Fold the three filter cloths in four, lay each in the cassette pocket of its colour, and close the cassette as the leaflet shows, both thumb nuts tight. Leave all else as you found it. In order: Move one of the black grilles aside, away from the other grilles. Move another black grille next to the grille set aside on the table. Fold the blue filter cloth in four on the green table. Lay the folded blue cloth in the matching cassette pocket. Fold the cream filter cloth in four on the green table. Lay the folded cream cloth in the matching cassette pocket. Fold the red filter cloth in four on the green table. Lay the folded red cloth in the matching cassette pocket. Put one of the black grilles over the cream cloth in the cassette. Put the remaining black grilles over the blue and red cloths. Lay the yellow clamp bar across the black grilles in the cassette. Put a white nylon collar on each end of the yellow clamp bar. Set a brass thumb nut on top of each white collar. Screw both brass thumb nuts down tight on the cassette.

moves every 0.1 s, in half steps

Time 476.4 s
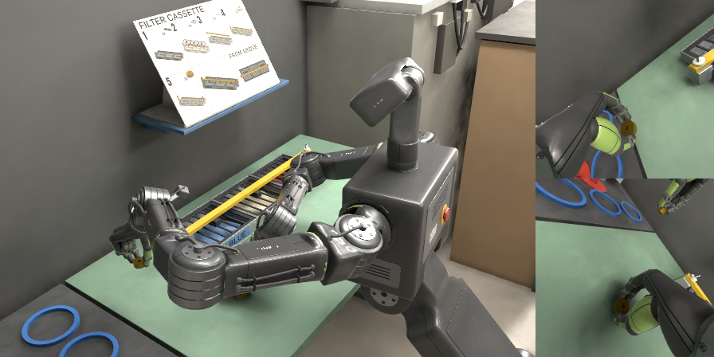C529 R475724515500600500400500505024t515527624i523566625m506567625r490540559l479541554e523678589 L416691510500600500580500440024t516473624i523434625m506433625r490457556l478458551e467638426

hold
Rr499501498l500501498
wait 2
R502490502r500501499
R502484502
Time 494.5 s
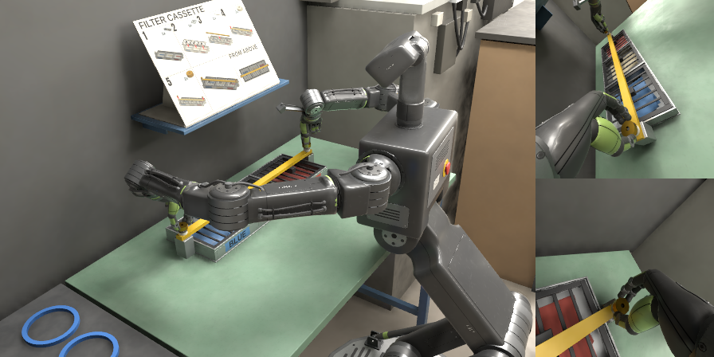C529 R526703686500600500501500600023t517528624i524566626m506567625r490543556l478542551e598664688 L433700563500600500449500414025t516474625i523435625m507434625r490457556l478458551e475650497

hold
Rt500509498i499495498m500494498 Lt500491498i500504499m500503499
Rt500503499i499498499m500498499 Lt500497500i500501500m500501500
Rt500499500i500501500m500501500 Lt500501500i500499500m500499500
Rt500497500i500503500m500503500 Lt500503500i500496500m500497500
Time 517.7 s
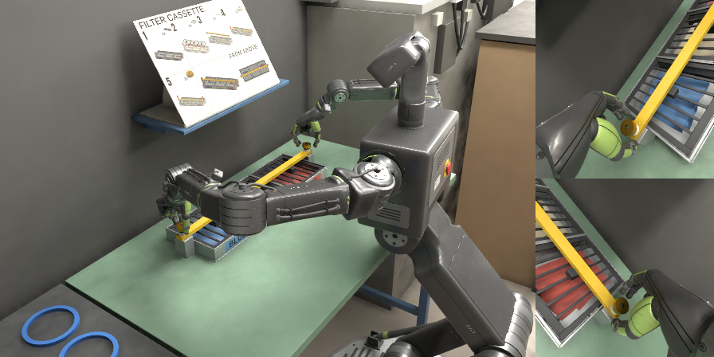C529 R527703686500600500403500526046t515516624i524577625m506577625r490540566l479539560e627658687 L433702563499600500550500413046t515484624i524423625m506423625r490460566l478461559e483641478

R502498500500466500500 L502498500500466500500
R502498500500466500500 L502498500500466500500e500500500
R502498500500466500500 L502498498500464500500
R500498498500464500500e492496503 L502498498500464500500
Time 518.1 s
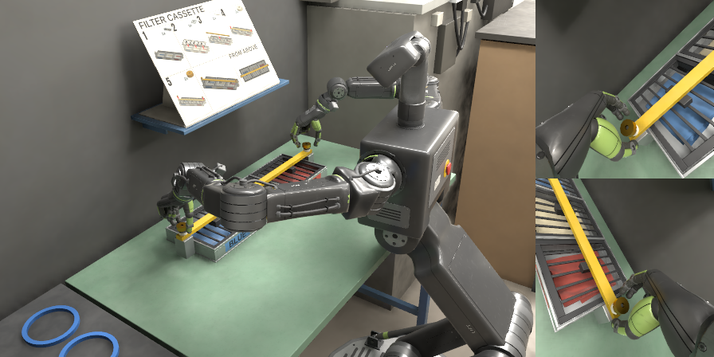C529 R527703686500600500400500500046t515516624i524577625m506577625r490540566l479539560e627658687 L433702563500600500571500429046t515484624i524423625m506423625r490460566l478461559e483639479

R500498498500464500500 L502498500500466500500
R502498500500466500500 L502498500500466500500
R502500498500466500500 L502496500500466500500
R502498498500466500500 L502496500500466502500
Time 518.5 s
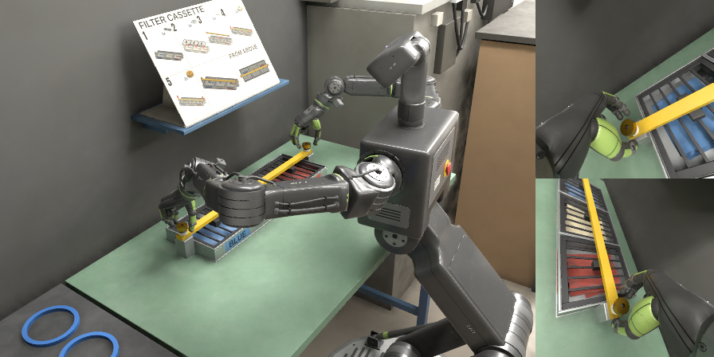C529 R527704686500600499403500478046t515516624i524577625m506577625r490540566l479539560e625658688 L433702563500600500585500447046t515484624i524423625m506423625r490460566l478461559e482638481

R502498500500466500500 L500498500500464502500
R502498498500466500500 L502498498500464500500
R502498498500464500500 L502498498500466500500
R502498498500464500500 L502498498500466500500e490488531
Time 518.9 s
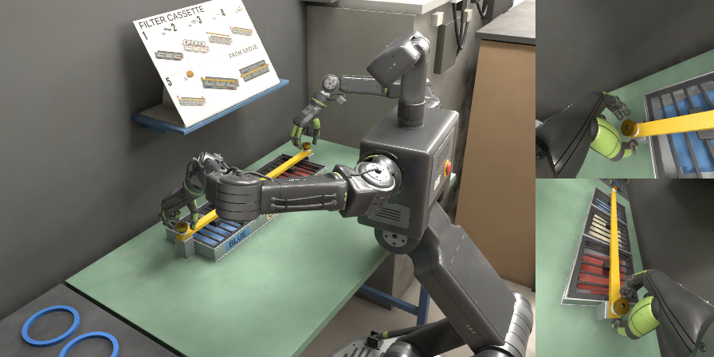C529 R527703686500600499412499453046t515516624i524577625m506577625r490540566l479539560e620659688 L433702563499600500596501471046t515484624i524423625m506423625r490460566l478461559e481637485

R500498498500466500500 L502498500498466500500
R500498500500466500500 L500498500498466500500
R502498500502474500500 L502498498500474500500
R502498498502488500500 L502498498500488500500
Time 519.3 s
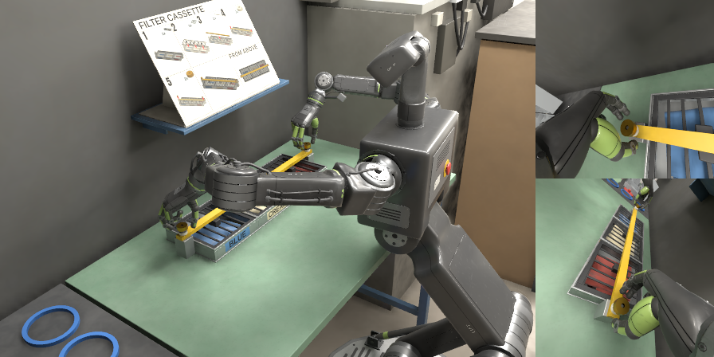C529 R527704686500600499428499431046t515516624i524577625m506577625r490540566l479539560e615660689 L433702563500600500600500498046t515484624i524423625m506423625r490460566l478461559e479635491

hold
R502496498500500500500 L502498498500500500500
hold
R500498498t500512500i500488500m500488500 Lt500488500i500511500m500511500
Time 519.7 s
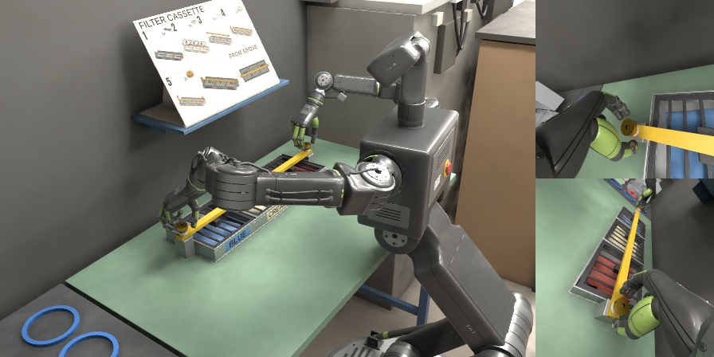C529 R527703686500600500429500430046t515516624i524577625m506577625r490540566l479539560e615660689 L433702563500600499600500499046t515484624i524423625m506423625r490460566l478461559e479635491

Li500512500
Rt500508500i500492500m500492500 Lt500489500i500511500m500511500
Rt500507498i499497499m500497498r500500499l500500499 Lt500494499i499503499m500503499
Rt501517495i498494498m500493497r500500497l500500498 Lt501486496i498506498m500506497r500500497l501500498
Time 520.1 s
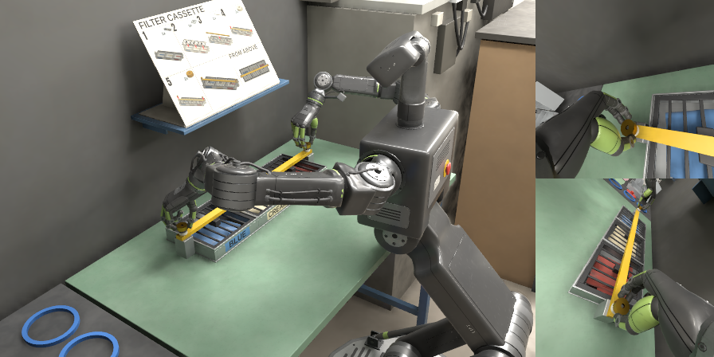C529 R527703686500600500429500430026t515526624i524567625m506567625r490540566l479539560e614660689 L433702563500600499600500499026t515474624i524433625m506433626r490460566l478461559e479635491

Rt502526491i498489496m500488495l501500497 Lt502476491i498511496m500510495
R502496498500508500500t502526491i499488496r500500497 L502498498500508500500t503475491i498512496m500511495r500500497l501500497
R500496498500522500500i499488496m499487495r500500497l501501497 L500496498500522500500t503475491i498514496m500513495r500500497
R500496498500532500500i498488497r500500497 L500496498502530500500l500500498
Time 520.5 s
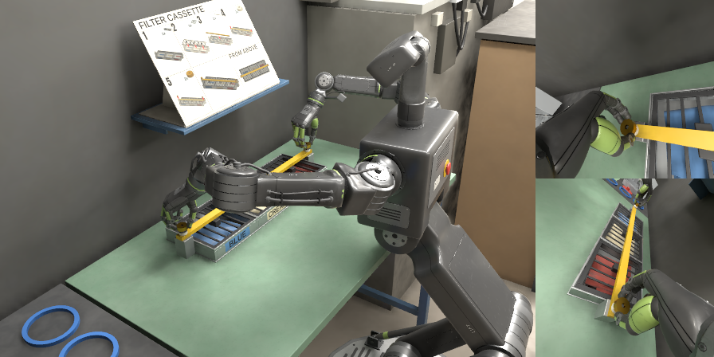C529 R527704686500600499424500436022t515528624i524565624m506566625r490540562l479539556e616660689 L433702563500600499600500491023t516471624i524433625m506433624r490460562l479460556e479635489

R500496498500534500500r500500497l500500498 L500496498502534500500r500500497l500500498
R500496500500534502500t503526491i498489497r500500497l500500498 L500498498500536500500t501475491r500500497l500500498
R500496500500534502500e524488496 L502498500500534500500e509502479
R500496500500536500500t503524492i499490497m500489496r500501497l500501498 L502498500500534500500m500512496r500499497l500499498
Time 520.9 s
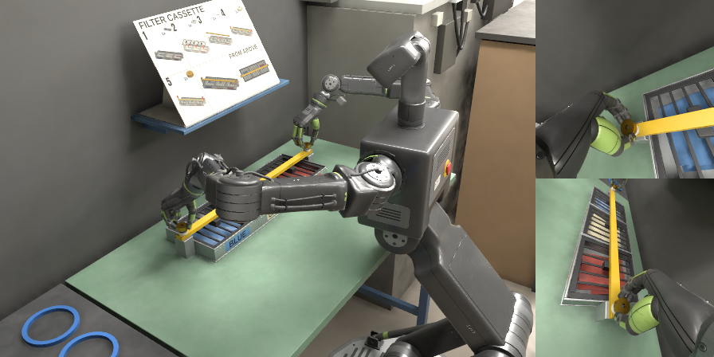C529 R527704686500600499410499457022t515528624i524565625m506566625r490540559l479540554e622659688 L433702563500600499594500466023t516471624i524434625m506434624r490460559l479460554e481637484

R500496500500536500500t502522493i499491497l500501498 L500498498500534500500t501476492i499512497l500499498
R502496500500534502500t502521494i499492498m500490497 L502498498502534500500
R502496500500534502500t502519494m500491497r499501499l500501499 L502498500502534500500t500478492m500511496r499499499l500499498
R500496500500534500500i498493498l500501499 L502498500500536500500t500479493i498510497m500510496
